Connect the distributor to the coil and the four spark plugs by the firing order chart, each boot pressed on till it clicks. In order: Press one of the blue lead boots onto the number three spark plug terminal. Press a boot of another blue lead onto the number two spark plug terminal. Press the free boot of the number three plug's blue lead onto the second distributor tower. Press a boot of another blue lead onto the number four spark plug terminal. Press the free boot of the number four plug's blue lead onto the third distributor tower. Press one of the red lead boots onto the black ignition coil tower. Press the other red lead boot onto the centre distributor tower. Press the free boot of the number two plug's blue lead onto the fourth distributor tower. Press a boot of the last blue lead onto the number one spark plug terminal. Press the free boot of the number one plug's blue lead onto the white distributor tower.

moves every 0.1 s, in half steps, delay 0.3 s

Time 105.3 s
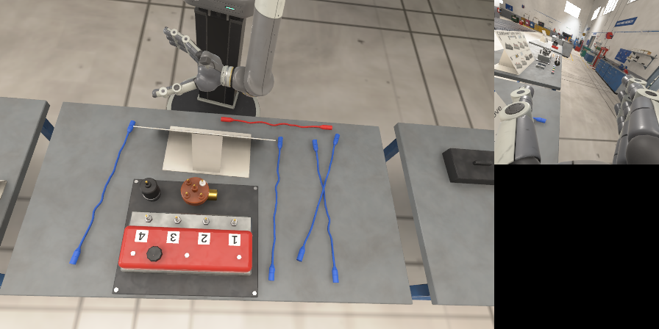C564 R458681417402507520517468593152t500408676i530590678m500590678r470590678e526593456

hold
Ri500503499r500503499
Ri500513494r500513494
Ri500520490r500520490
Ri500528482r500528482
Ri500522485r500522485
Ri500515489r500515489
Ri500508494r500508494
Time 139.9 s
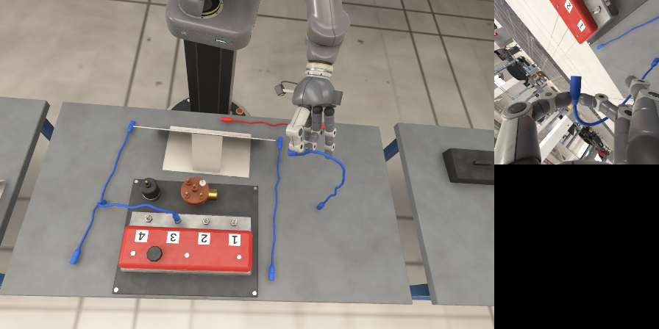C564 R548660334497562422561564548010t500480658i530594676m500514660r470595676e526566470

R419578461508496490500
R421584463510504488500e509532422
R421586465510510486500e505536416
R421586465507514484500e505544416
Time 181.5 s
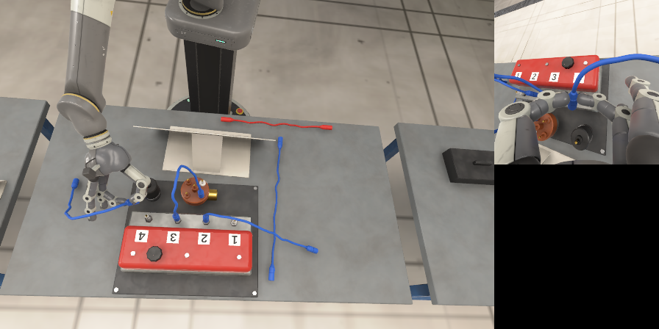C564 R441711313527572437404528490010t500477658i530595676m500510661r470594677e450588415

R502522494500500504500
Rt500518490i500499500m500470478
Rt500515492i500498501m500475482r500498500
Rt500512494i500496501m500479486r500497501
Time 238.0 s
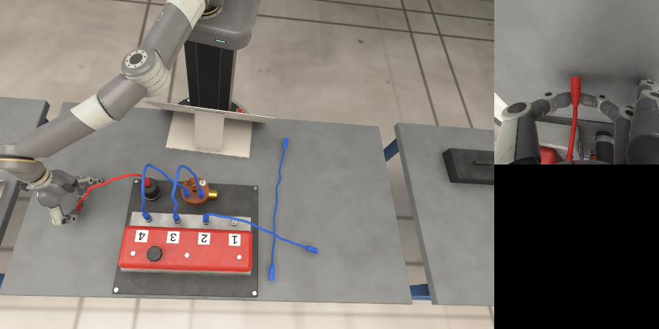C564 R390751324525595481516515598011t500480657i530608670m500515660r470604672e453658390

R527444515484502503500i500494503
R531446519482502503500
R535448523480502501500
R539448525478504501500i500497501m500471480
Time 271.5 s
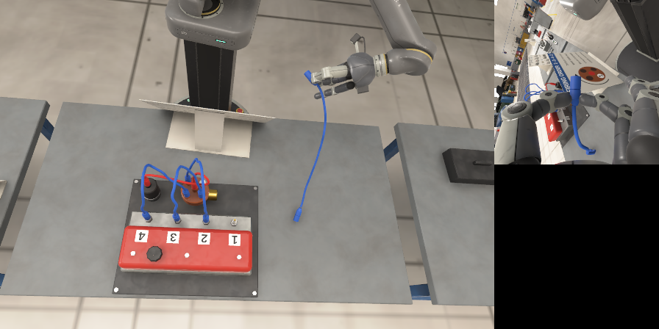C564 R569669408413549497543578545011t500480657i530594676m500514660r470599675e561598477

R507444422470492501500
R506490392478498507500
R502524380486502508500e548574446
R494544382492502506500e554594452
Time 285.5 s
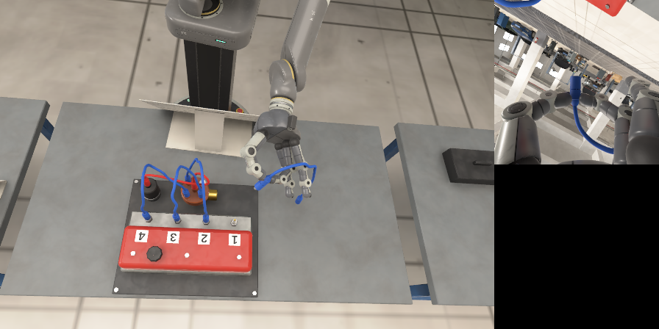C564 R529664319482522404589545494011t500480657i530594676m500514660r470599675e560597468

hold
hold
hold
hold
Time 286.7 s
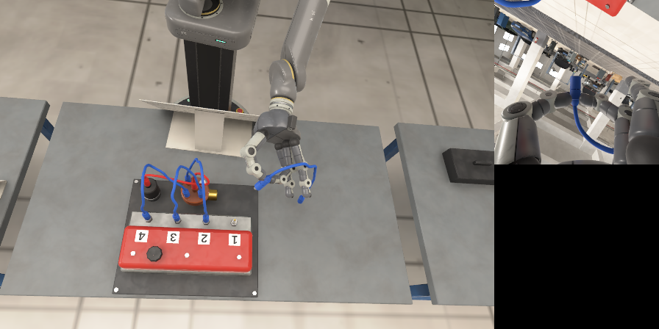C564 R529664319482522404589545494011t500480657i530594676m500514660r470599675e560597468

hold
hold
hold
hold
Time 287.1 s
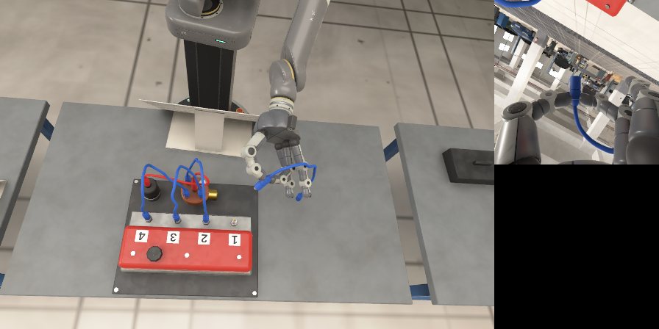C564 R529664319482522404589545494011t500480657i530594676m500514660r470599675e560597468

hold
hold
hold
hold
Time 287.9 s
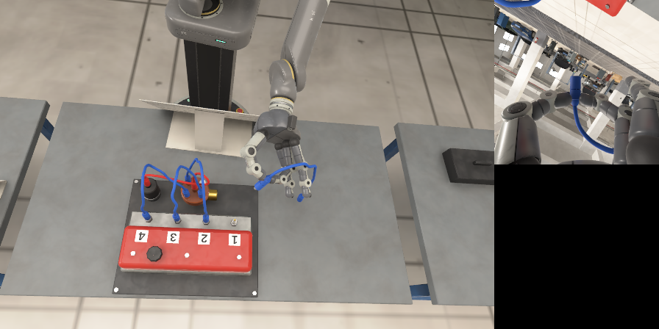C564 R529664319482522404589545494011t500480657i530594676m500514660r470599675e560597468

hold
hold
hold
hold
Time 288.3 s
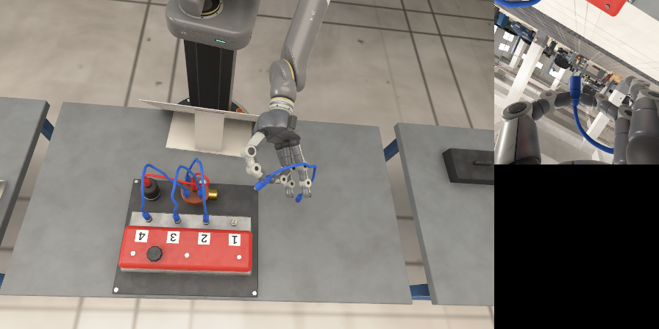C564 R529664319482522404589545494011t500480657i530594676m500514660r470599675e560597468

hold
hold
hold
hold
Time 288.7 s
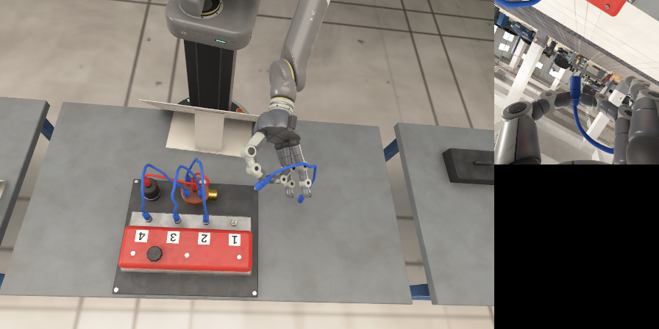C564 R529664319482522404589545494011t500480657i530594676m500514660r470599675e560597468

hold
hold
hold
hold
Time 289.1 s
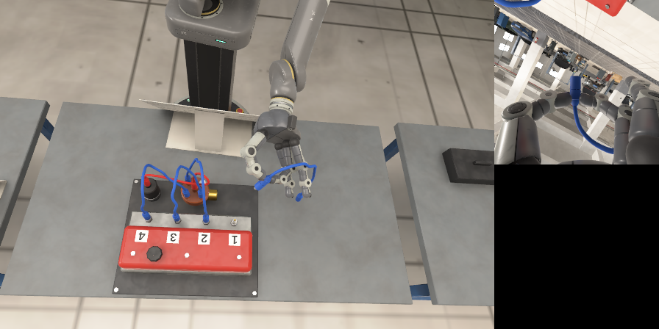C564 R529664319482522404589545494011t500480657i530594676m500514660r470599675e560597468

hold
hold
hold
hold
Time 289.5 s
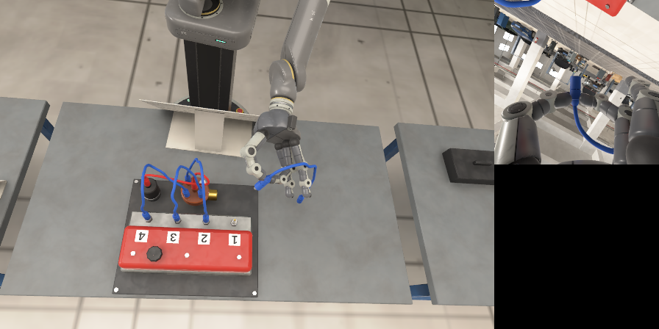C564 R529664319482522404589545494011t500480657i530594676m500514660r470599675e560597468

hold
hold
hold
hold
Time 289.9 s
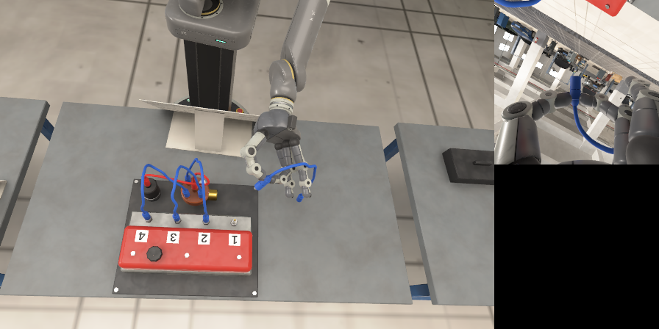C564 R529664319482522404589545494011t500480657i530594676m500514660r470599675e560597468

hold
hold
hold
hold
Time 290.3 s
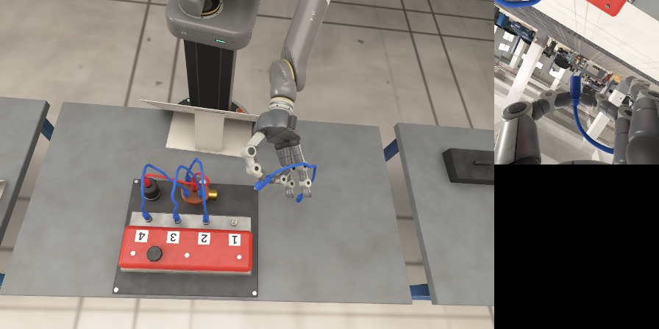C564 R529664319482522404589545494011t500480657i530594676m500514660r470599675e560597468

hold
hold
hold
hold
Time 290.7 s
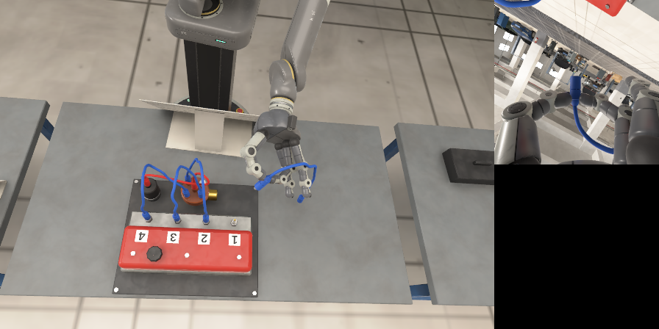C564 R529664319482522404589545494011t500480657i530594676m500514660r470599675e560597468

hold
hold
hold
hold
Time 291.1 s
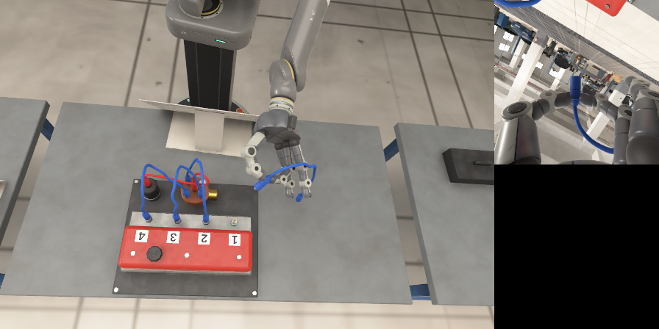C564 R529664319482522404589545494011t500480657i530594676m500514660r470599675e560597468

hold
hold
hold
hold
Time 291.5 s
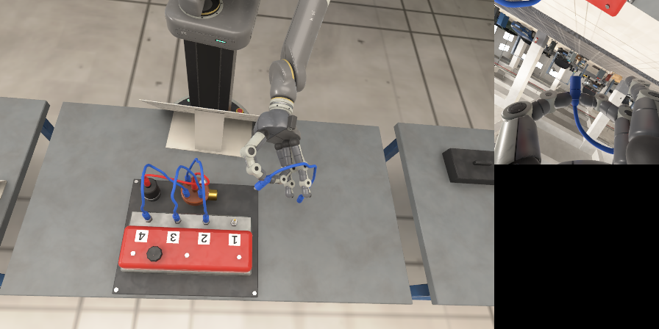C564 R529664319482522404589545494011t500480657i530594676m500514660r470599675e560597468

hold
hold
hold
hold
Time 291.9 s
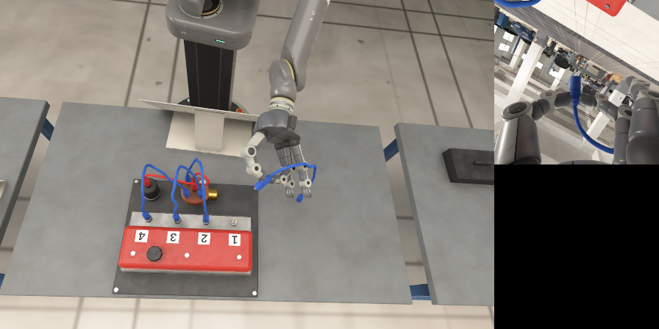C564 R529664319482522404589545494011t500480657i530594676m500514660r470599675e560597468

hold
hold
R498526498502502498500
R498554494504504498500
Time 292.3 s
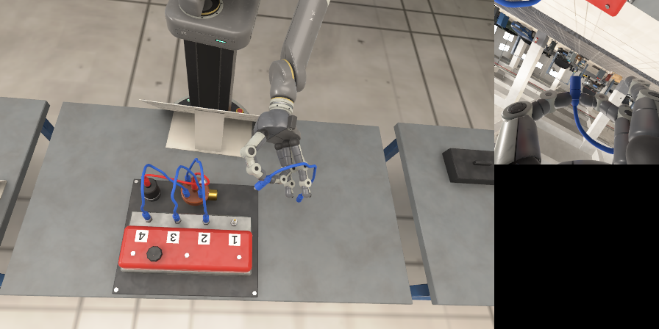C564 R529664319482522404589545494011t500480657i530594676m500514660r470599675e560597468

R494578490504504496500e521546467
R492594488506506494500
R485604482516516487500
R479608479523526481500e517562457
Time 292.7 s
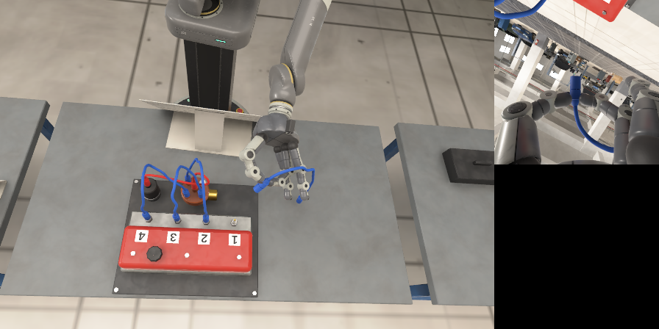C564 R529672318481524405589544493011t500480657i530594676m500514660r470599675e563604464

R477596479523526479500e521574467
R479582481523524481500
R479574483521520483500
R483572485517516483500
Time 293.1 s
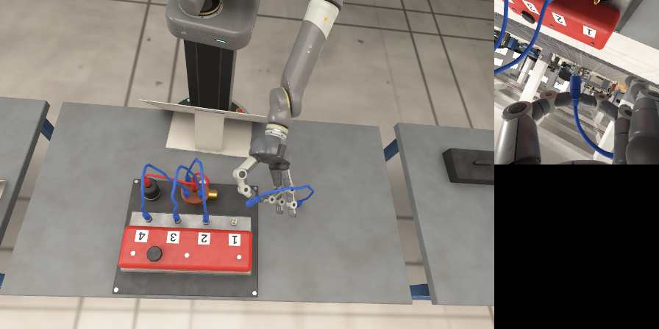C564 R525695314471537412592536485011t500480657i530594676m500514660r470599675e567619455

R482566487512514488500
R484556491508508494500
R490540494506504496500
R494524498
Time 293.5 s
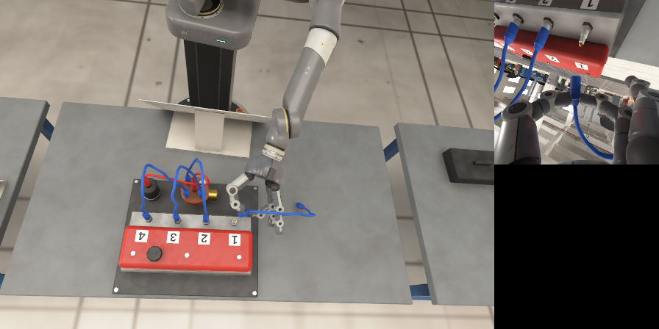C564 R520712310464552423593527475011t500480657i530594676m500514660r470599675e571640451

R496514500
hold
hold
hold
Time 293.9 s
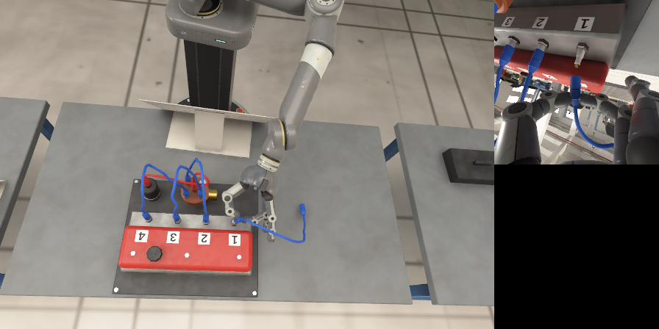C564 R518720309463555425593525473011t500480657i530594676m500514660r470599675e570643448

hold
hold
hold
hold
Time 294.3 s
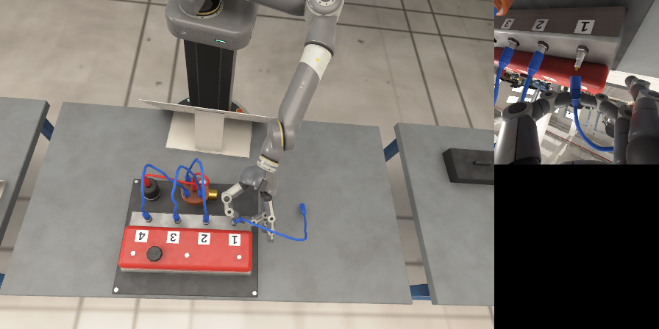C564 R518721309463555425593525473011t500480657i530594676m500514660r470599675e570643448

hold
hold
hold
hold
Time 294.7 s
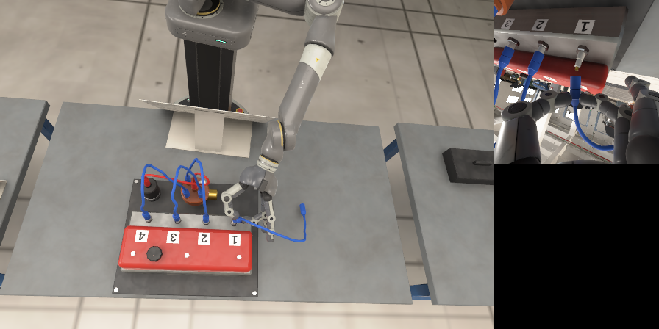C564 R518720309463555425593525473011t500480657i530594676m500514660r470599675e570643448

hold
hold
hold
R498508500
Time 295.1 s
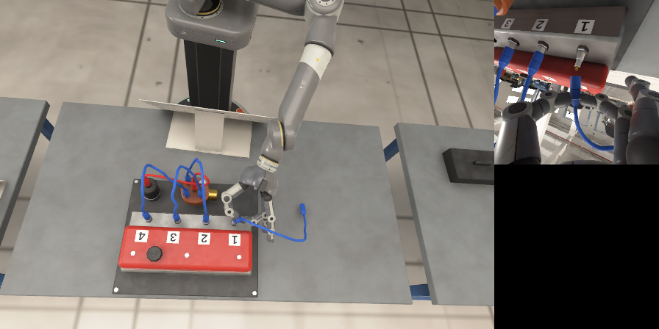C564 R518720309463555425593525473011t500480657i530594676m500514660r470599675e570643448

R496518502
R496520504
R496516504e496494490
R494512504498500494500e481444471
R492506502498502486500
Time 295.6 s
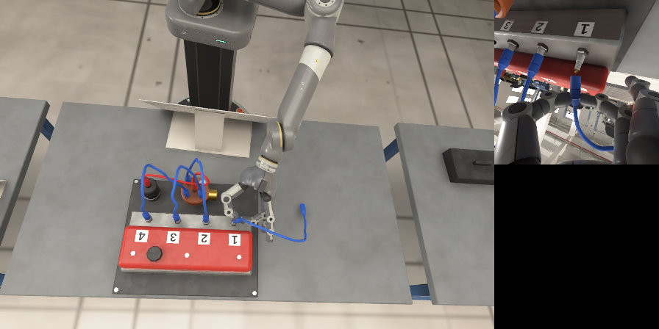C564 R517723310463555425593525473011t500480657i530594676m500514660r470599675e570644447

R490504504497502484500
R492502504495500482500
R494500504493500476500
R494498504493498472500
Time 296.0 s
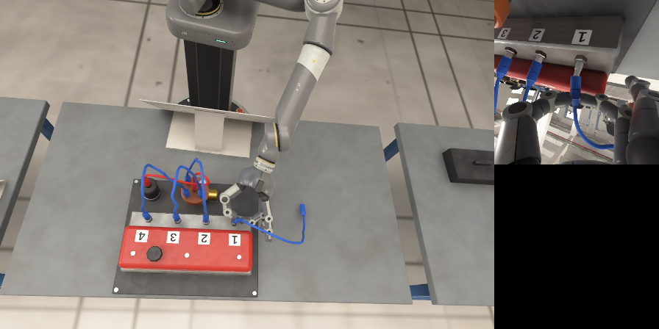C564 R517725310466556425594519472011t500480657i530594676m500514660r470599675e562626438

R494500506493498470500
R496502504493498476500
R500508504
R504514502
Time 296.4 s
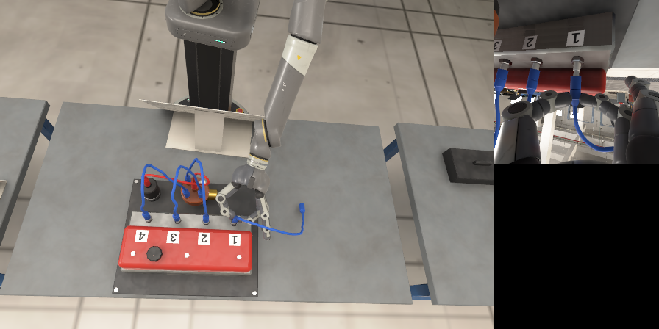C564 R515725311476557421596501471010t500480657i530594676m500514660r470599675e542606423

R504518502
R502518500
R502522502
R502524500
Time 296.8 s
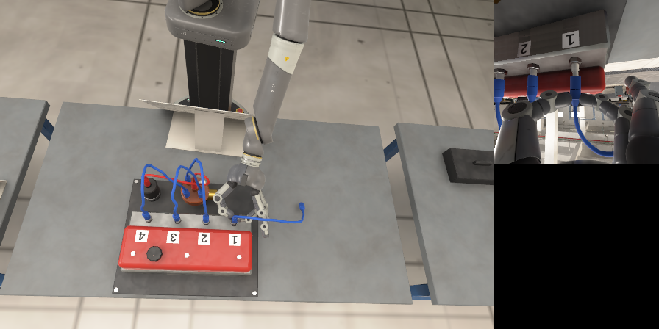C564 R515726312481556420596493472011t500480658i530594676m500514660r470599675e538605420

R502526500
R502522500
hold
hold
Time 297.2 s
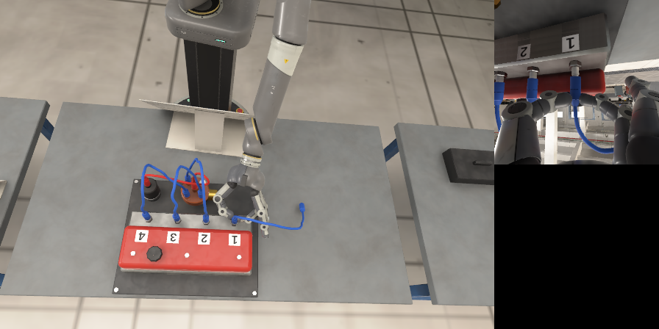C564 R515728312481556420596493472011t500480657i530594676m500514660r470599675e538606419

hold
R502506500
R502498500
R502496498
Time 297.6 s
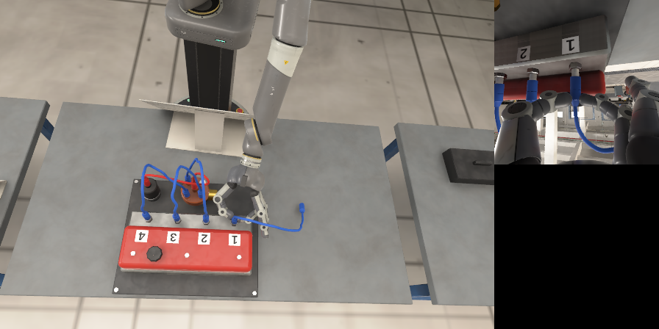C564 R515728312481556419596493472011t500480657i530594676m500514660r470599675e538606419

hold
hold
Rm500471480
Rt500509495m500485492
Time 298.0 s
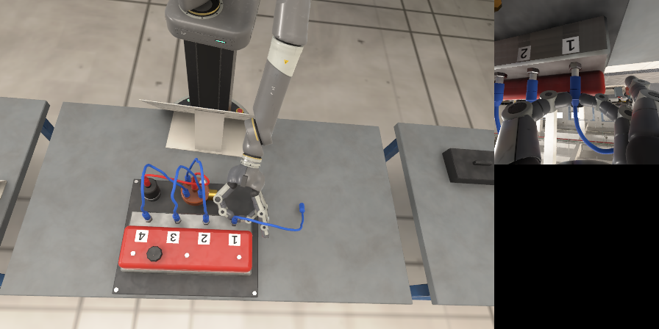C564 R515728312481557420596493472011t500480658i530594676m500514660r470599675e538605420

Rt500499500m500499500
R502498500t500498500m500501500
R500498500t500497500m500503500
R500498500t500497499m500504499
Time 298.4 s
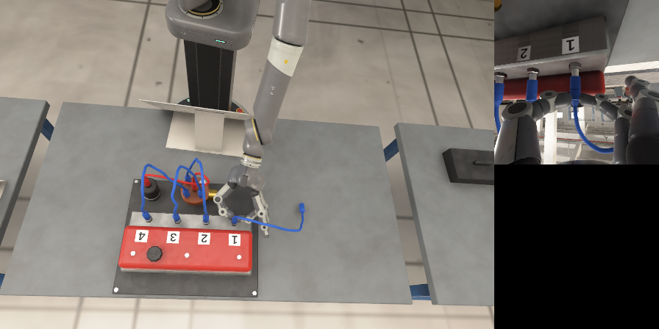C564 R515728312481557420596493472011t500480658i530594676m500514660r470599675e538605420

R500496502t500492500i500510495m500511499r500509495
R502494506t500488501i500517491m500513500r500514491e508496510
R504492508t500492500i500517491r500518488
R504494506t500497500i500516490r500516488
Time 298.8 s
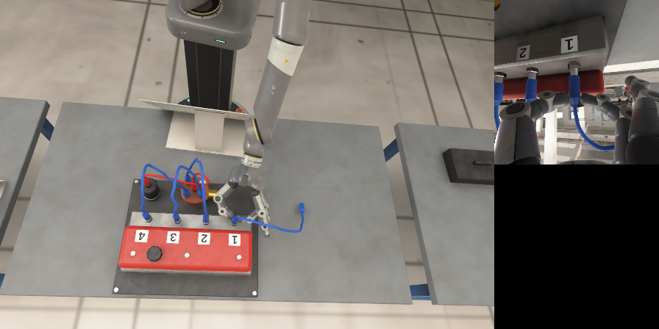C564 R516727312481557420596493472018t500476658i530595676m500517660r470599675e538604420

Ri500514490r500513490
Ri500511491
Rt500501500i500507494r500504496
R500498502
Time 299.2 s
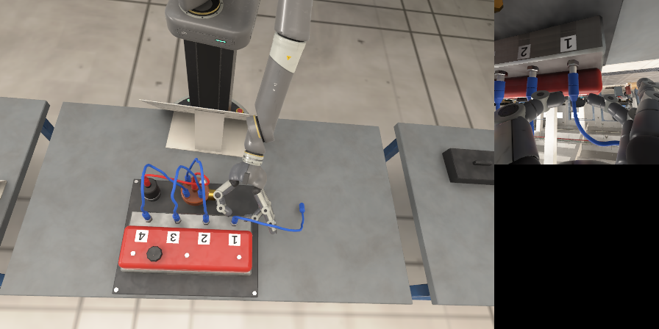C564 R516726313481557420596493472038t500468658i530615665m500529661r470618663e539604422

R506484514i500502498r500501499
R517470525
R523460533i500501499
R527454541502500500500
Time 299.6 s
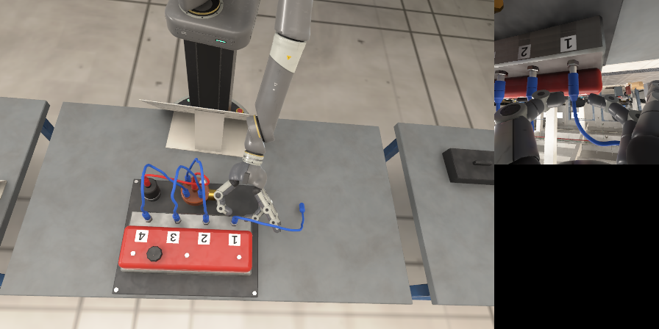C564 R516725314481557420596493472037t500469658i530623658m500529661r470623658e539602423

R536442551e516452572
R548434558502500500500e519450587
R564442560508496498500e515454586
R576464552514492496500e508464570
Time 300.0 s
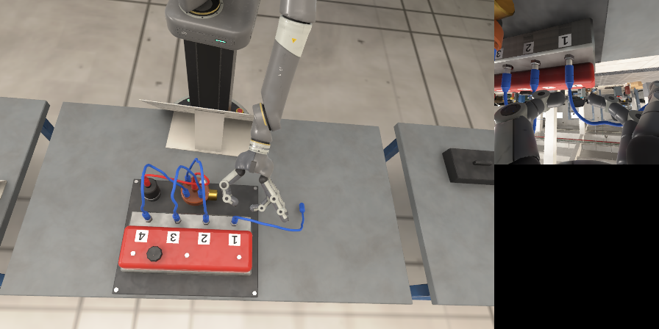C564 R522716322482558420596493473037t500469658i530624657m500529661r470625657e541593434

R581510523526484491500e495484518
R582550499538476487500e479504463
R580566487544472485500
R584562489546472484500
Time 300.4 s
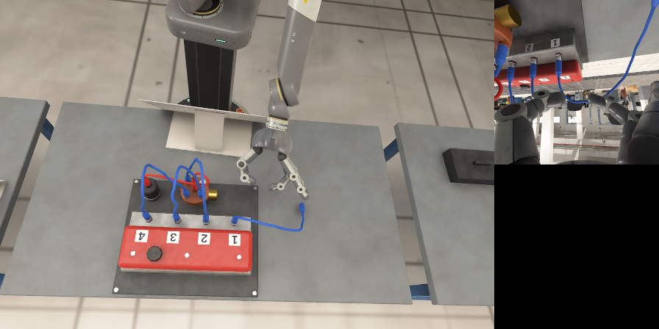C564 R537706334488564424597492477037t500469658i530624657m500529661r470625657e542585447

R590558495546476484500
R594560499544478487500
R582566497536484489500
R562570496526490491500e500562440
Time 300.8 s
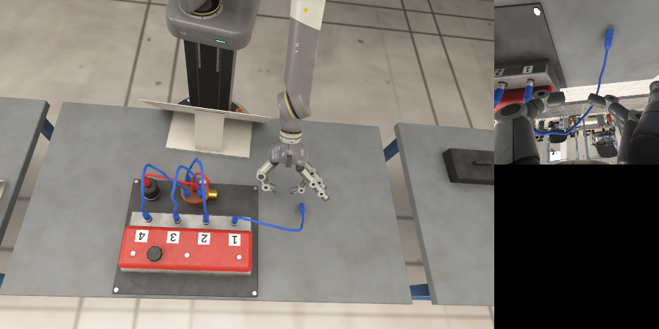C564 R556720332508585448599486493037t500469658i530624657m500529661r470625657e541592435

R540564497516494491500e496554450
R522556497510496494500e499544464
R510546498e497532474
R504532496e497522482
